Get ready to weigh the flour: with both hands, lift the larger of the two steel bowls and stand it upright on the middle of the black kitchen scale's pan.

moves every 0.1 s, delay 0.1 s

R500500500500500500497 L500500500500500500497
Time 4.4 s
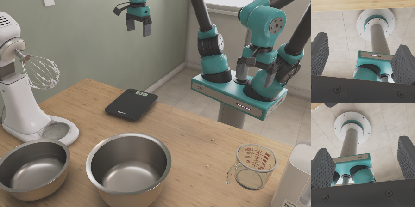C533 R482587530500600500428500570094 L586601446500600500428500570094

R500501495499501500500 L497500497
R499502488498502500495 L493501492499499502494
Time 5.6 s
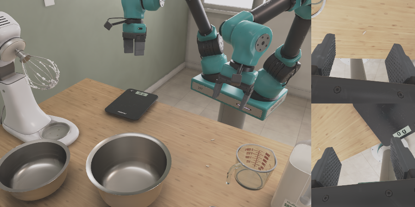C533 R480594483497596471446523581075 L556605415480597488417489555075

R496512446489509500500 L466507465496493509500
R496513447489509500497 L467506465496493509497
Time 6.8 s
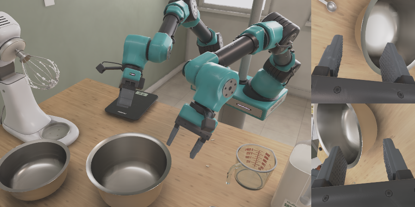C533 R475612420479572434478562575056 L517614373454581463412464532056

R499503490 L494501493
hold
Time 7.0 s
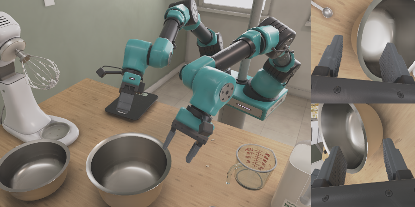C533 R475614416477571433479564574056 L515615371453579461412463531056

R499500500499500500500
hold
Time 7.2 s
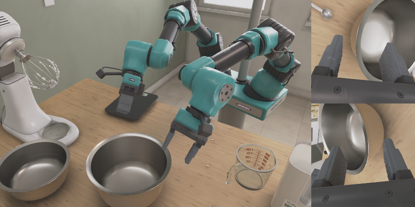C533 R475614416477570433479564574056 L515615370453579461412463531056

R500500500
R501503497 L499505499
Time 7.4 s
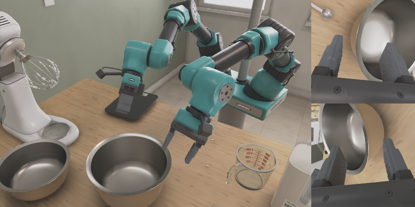C533 R475614416477570432479564574056 L515615370453579461412463531056

R501510493500500500491 L496512498500500500490
R501518486 L492522496
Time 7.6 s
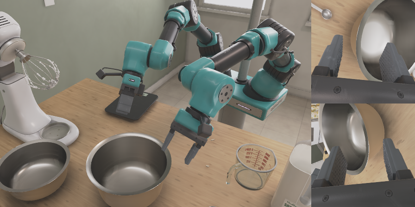C533 R475615415477570432479564574055 L514617370453579461413463531056

R500525480500500500485 L488529495500500500484
R500526478 L487532495
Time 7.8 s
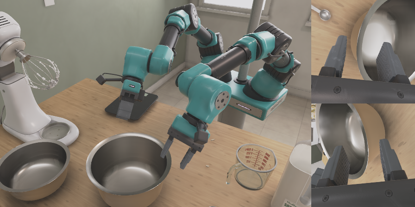C533 R475619412477570432479564574043 L512622369453579461412463531042

R499523480500500501486 L488528496499499500486
R499517485 L491521497
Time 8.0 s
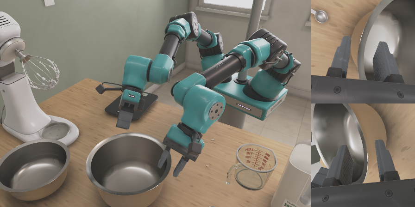C533 R475625407477570432479564574032 L509628368453579461412463531031

R500513490500500500500 L493513498500500500500
R500506494 L496506499
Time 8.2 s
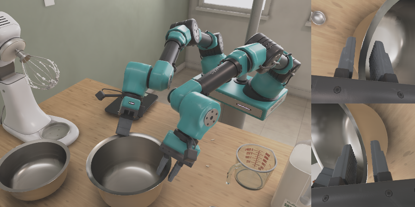C533 R475629404477570433479564574024 L507633368453579460412463530024

L499503499
hold
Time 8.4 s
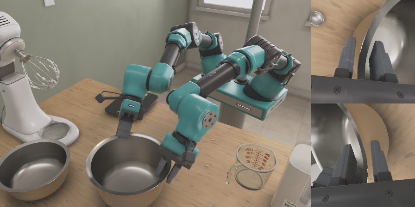C533 R475630403477570432479564574024 L507634368453579460412463530024

R500500501500500500476 L500500500500500501476
hold
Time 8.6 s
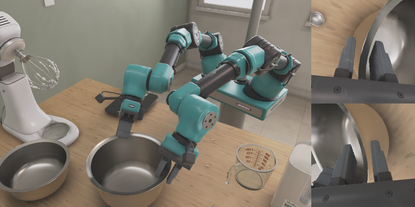C533 R475630403477570432479564574024 L507634367453579460412463530023

R500500500 L500500500500500500500
hold
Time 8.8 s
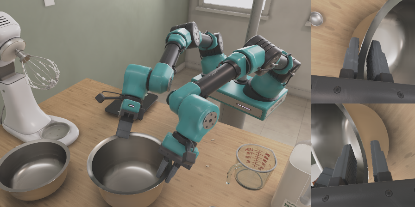C533 R475630403477570432479564574024 L507634367452578460413462530015

hold
hold
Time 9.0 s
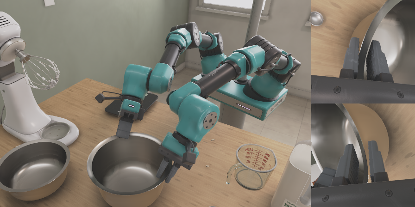C533 R475630403477570432479564574014 L507634367452578460413462530015

hold
hold
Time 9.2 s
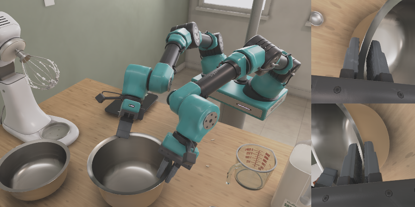C533 R475629403477570432480565574009 L507634367452578460413462530015

hold
hold
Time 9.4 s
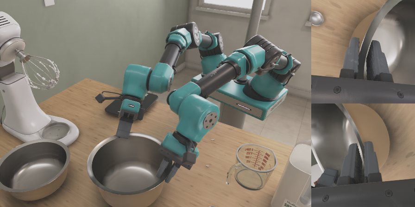C533 R475629403477570432481565574008 L507634367452578460413462530015

R499495502 L500495501
R499488504 L500489504
R498481512 L500481513499500499500
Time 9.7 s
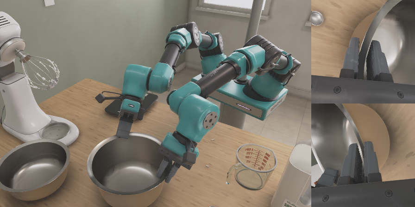C533 R475629403477570432481565574008 L507633368452579461413462530015

R497479522501497501500 L499478523499499499500
R495479534500497501500 L497478536499499499500
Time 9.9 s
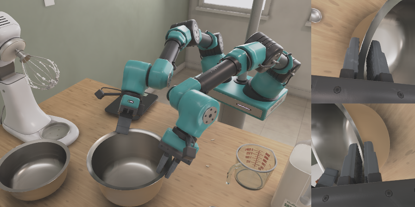C533 R475626405477570432480565574008 L507630370453579460412462529015

R494483542500496501500 L497482545500498499500
R493486548501495502500 L497485552500498500500
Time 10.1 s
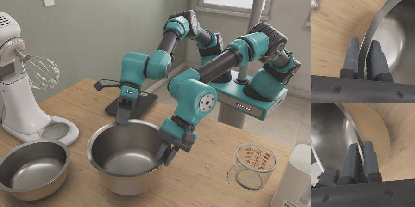C533 R474622410478570432480565573008 L506626375453578459412462528015

R493490549501495502500 L497490553500498500500
R493493549501496501500 L497493553500498499500
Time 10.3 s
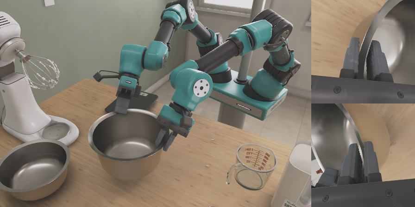C533 R472618420480570431478565572008 L506622385454578458411462526015

R492495550501496501500 L497494554500497499500
R492496549501495502500 L497495554500497499500
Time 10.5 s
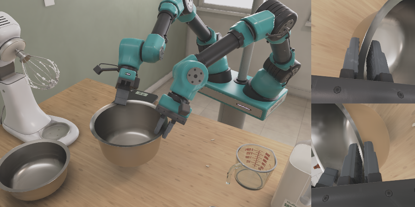C533 R471616433482570431476565572008 L505620400455578457411462524015

R492497550501495502500 L497496554500498499500
R492498549501496502500 L496498553501498499500
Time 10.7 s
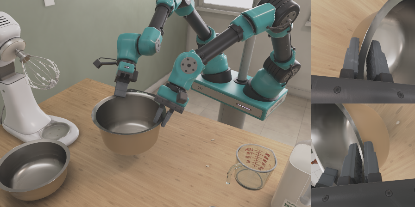C533 R469615444484570430474565571008 L504619411457578455410462521015

R493498549501496502500 L497498554501498499500
R492499549501495502500 L497499555500497499500
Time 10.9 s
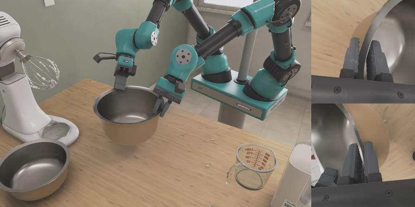C533 R467615454485570430472565571008 L503619423458578454409462519015

R492500549500495502500 L496499554500497499500
R492501549500496501500 L496500553501498499500
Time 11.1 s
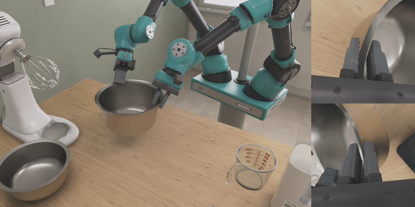C533 R466614465487570430470565570008 L502618435459578453409462516015

R493500549501496501500 L496500553501498499500
R493501548501495502500 L496501553500498499500
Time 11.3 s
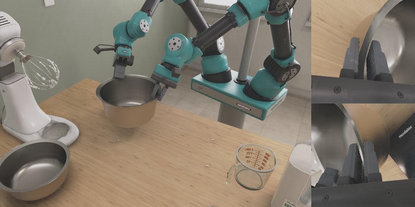C533 R464614476489570429469565569008 L502619446460578452409462514015

R493502549501495502500 L496502554500498499500
R493503547500495502500 L496503552500498499500
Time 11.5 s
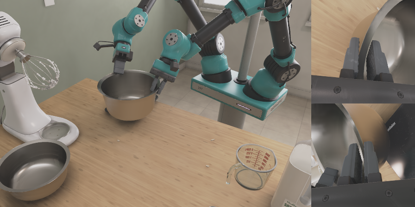C533 R463614484491570429467565569008 L501619455461578452408462512015

R493504544500496502500 L496504549500498499500
R495505537501496502500 L497505541500498499500
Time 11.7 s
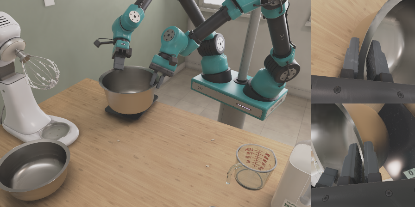C533 R461615497493570429465565567008 L500619469462578450408462509015

R496506529 L498506533
R497507518500498501500 L498506521500500499500
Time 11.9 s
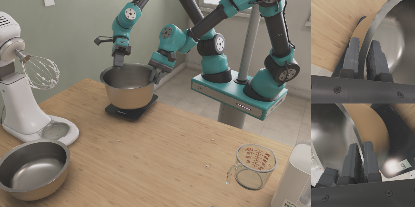C533 R460616505494570429463565567008 L499620479463578449408461507015

R498507510500498501500 L498506512
R499505504 L500504504
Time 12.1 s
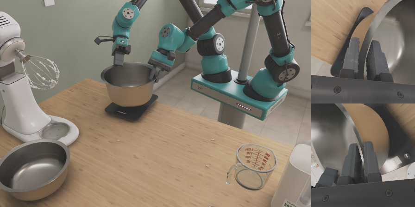C533 R459618510495570429463565566008 L499622484464578449408462507015

L500501501500501499500
R500500500500498503500 L500500500
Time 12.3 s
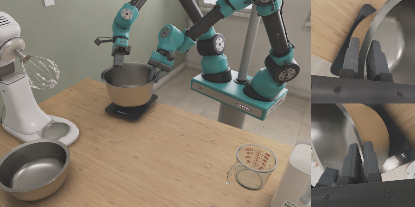C533 R459619511495570429463565566008 L499623485464578449408462507015

hold
hold
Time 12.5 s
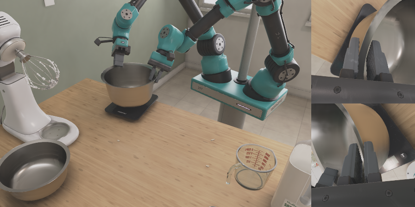C533 R459619511495570429463565566008 L499623485464578449408462507015

R500504498 L500504499
R499509497 L499509498
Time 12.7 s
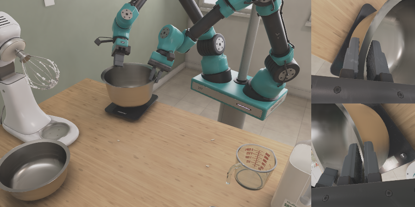C533 R459619511495570429462565566008 L499623485464578449408462507015

R499512497 L499512498
R499511499 L499510499
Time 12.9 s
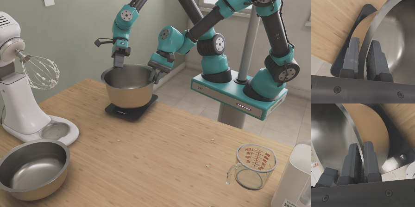C533 R458621510495570429462565566008 L498625484464578449408462506015

R500509499 L499508499
R500506499 L500505499
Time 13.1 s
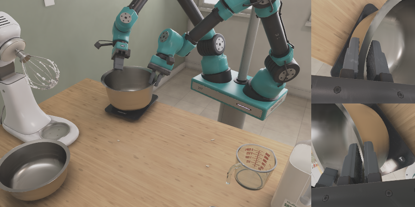C533 R458623510495570429462565566008 L498627484464578449408462506015

L501502500
hold
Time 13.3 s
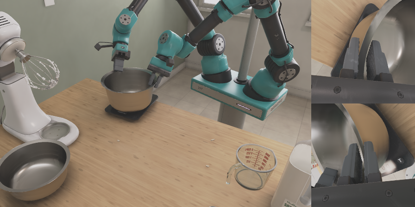C533 R458625510495570429462565566008 L498629484464578449408462507015

hold
L500500500
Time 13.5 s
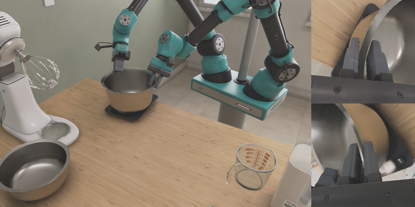C533 R458625510495570429462565566008 L498629484464578449408462506015

R500500500500499501531 L500500500501501499524
hold
hold
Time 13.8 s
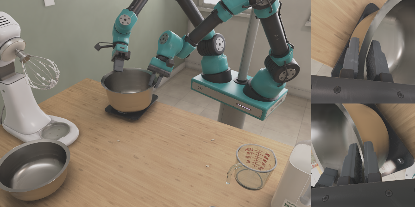C533 R458625510495570429462565566011 L498629484464578449408462506016

hold
hold
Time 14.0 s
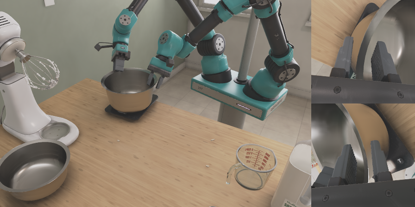C533 R458625510495570429461565566029 L498629484464579450408462507034

hold
R500499501500500500515 L500500500500500500515
